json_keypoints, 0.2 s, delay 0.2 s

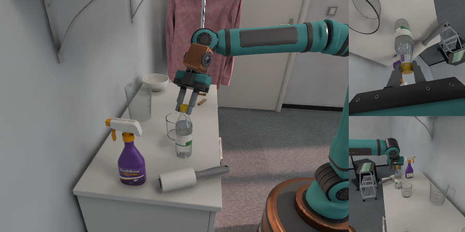R 334 643 1048, -29 50 -82, -86 -50 0, 28. Camera -231 998 1413, 75 -43 -51, -49 -87 0
{"arm": {"points": [368.6, 583.3, 1145.5, 354.6, 655.5, 1047.7, 312.7, 631.0, 1047.6]}}

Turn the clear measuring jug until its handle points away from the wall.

{"arm": {"points": [369.5, 583.8, 1144.7, 372.8, 666.3, 1046.8, 295.5, 620.6, 1046.8]}}
